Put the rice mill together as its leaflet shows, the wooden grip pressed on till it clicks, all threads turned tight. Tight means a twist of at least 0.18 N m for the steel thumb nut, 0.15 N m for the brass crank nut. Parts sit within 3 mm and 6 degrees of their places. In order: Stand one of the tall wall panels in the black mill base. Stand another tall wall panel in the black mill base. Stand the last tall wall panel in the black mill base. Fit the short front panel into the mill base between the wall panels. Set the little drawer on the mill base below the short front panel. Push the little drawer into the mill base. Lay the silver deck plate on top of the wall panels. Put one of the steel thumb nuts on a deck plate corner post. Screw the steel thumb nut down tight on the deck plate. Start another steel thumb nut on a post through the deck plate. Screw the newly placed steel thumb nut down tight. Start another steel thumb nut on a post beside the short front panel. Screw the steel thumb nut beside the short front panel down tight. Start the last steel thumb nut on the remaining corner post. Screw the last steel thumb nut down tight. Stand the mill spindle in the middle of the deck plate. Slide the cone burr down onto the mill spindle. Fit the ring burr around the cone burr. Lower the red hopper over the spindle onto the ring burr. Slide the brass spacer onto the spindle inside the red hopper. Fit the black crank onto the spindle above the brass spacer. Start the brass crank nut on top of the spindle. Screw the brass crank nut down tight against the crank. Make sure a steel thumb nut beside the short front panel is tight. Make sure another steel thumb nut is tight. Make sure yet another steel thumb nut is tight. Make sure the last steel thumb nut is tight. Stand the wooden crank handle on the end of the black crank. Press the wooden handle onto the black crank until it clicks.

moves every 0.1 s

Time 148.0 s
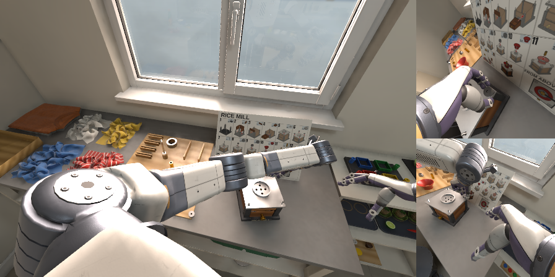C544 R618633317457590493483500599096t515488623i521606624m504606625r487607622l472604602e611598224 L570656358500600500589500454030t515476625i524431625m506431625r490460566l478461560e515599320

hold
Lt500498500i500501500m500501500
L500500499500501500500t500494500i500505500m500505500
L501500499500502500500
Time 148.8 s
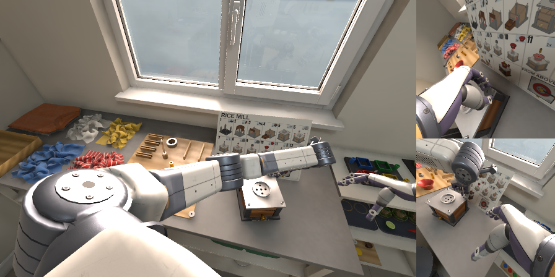C544 R619633317457590493483500599096t515488623i521606624m504606625r487607622l472604602e611598224 L570656358500600500581500442017t515469624i524436625m506437624r490460564l479461558e512600321

L499500501500553500500t501483494i499508497m500506497r500500497l501499497e450514526
L498500501500560500500r500500497l501500497
L498500501500562500500t502483494i498508497r500500497l500500498
L499500501500563500500t502482494r500500497l500500498e442495531
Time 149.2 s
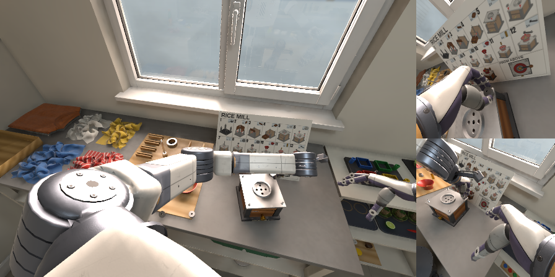C544 R619633317457590493483500599096t515488623i521606624m504606625r487607622l472604602e612598224 L570656358500600500518500402017t516469624i524436625m506437624r490460561l479461555e494604331

L499500501500562500500t502480492i499509497m500507497r500500497l500500498
L499500501500562500500t501479492i499510497m500508497l500499498
L499500501500562500500t501478492r500499498l500499498e451479523
L500499500499562500500t501477492i498511497m500509497
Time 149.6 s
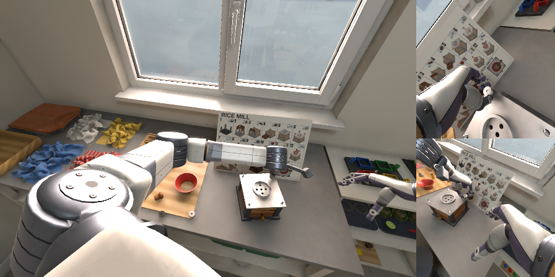C544 R619632317457590493483500599096t515488623i521606624m504606625r487607622l472604602e612598224 L569656358499600500441500419016t516468624i524436625m506437624r490459558l479459552e474599341

L500500500499558499500m500509496l500499499e471471519
L500500500499552499500t501479492r499499499l500499499
L500500500499546499500t501483494i498509497m500507497
L500500499499542500500t501486495r500499499
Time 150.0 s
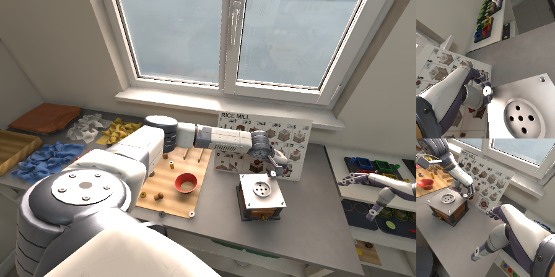C544 R619632317457590493483500599096t515488623i521606624m504606625r487607622l472604602e612598224 L569656358499600500404499473016t515468624i524436625m506436624r490458557l478458551e466589347

L500500500500539500500t501487496i498508498m500507498r500499499
L500500500500538499500t501488496i498507498m500506498
L500500500500539500500t501485495i498509498m500507498r500499499
L500500499499542500500i498509497m500507497
